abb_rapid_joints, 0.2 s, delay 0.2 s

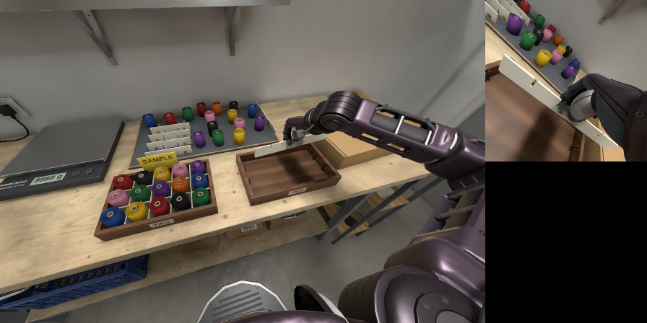R joints 88 78 -79 124 65 -67 46, 474 -277 120, 9 0 -100, 99 6 9, 0, tips 13 34 103, 20 43 105, 5 44 105, -9 36 47, -18 35 43. Torso joints 638. Base. Camera 127 -24 459, 66 -18 -73, -27 -96 0
MoveAbsJ [88.1,78.1,-79.1,123.6,64.9,-67.2,46.1], vmax, fine, tool0;
g_MoveTo 0.0;
Set_thumb [12.5,33.9,103.4];
Set_index [20.3,43.0,104.7];
Set_middle [4.6,43.7,104.5];
Set_ring [-8.7,35.8,47.2];
Set_little [-18.2,34.7,43.2];
Set_torso [638.4];
Set_base [0.0,0.0,0.0];

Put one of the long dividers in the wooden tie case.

MoveAbsJ [85.6,74.1,-81.9,128.7,56.1,-70.1,60.0], vmax, fine, tool0;
Set_thumb [17.1,62.3,86.9];
Set_index [15.4,27.6,96.5];
Set_middle [4.1,29.8,95.8];
Set_ring [-9.0,36.2,47.1];
Set_little [-17.7,34.0,43.9];
Set_base [-0.1,0.0,0.0];
